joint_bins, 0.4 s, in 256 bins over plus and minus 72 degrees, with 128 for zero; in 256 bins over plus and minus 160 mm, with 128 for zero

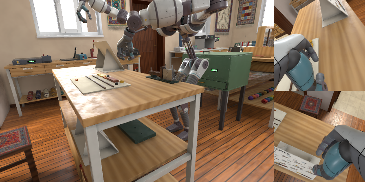R joints 132 35 -70 41 -91 109 -169, 853 -383 1299, -51 19 -84, 86 11 -50, 30, tips 21 33 153, 30 83 154, 6 83 154. L joints 123 61 -106 89 122 -54 -50, 755 329 942, -3 0 -100, -39 92 2, 22, tips 24 -28 133, 25 -87 135, 9 -54 92. Torso joints 430. Camera 1108 1272 1034, -39 -88 -29, -91 42 -4

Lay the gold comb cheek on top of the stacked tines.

129 128 128 128 128 128 128 63 128 128 128 128 128 128 128 128 128 142 117 105 135 93 155 202 51 128 128 128 128 128 128 128 128 129 126
